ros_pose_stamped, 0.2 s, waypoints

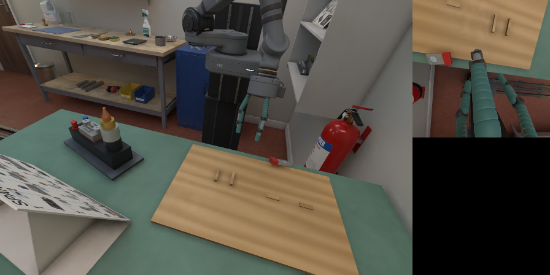R 397 164 107, 33 -1 -94, 76 -59 27, 84. Base. Camera 1008 124 507, -78 -16 -60, -26 96 8
pose: {position: {x: 0.3970, y: 0.1645, z: 0.1072}, orientation: {x: 0.880, y: 0.444, z: 0.148, w: 0.081}}
gripper: {position: 0.0839}
base: {forward: 0.0000, left: 0.0000, turn_left: 0.000}

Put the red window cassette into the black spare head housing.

pose: {position: {x: 0.3929, y: 0.2108, z: 0.0940}, orientation: {x: 0.838, y: 0.512, z: 0.157, w: 0.100}}
base: {forward: 0.0000, left: -0.0002, turn_left: 0.000}
